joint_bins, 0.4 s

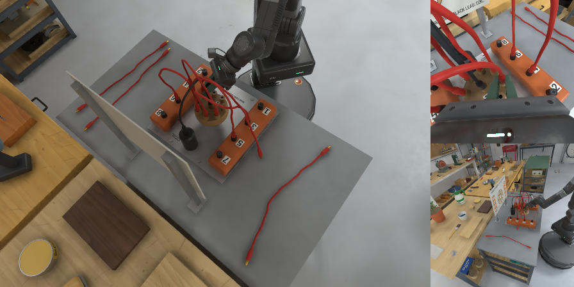R joints 35 17 115 -70 35 104, 353 -383 139, 8 -71 -70, -99 -11 0, 13. Torso joints 343. Base. Camera 970 -370 981, -43 -2 -90, 17 98 -10

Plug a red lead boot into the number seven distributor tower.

128 129 129 125 127 131 1 128 128 128 128
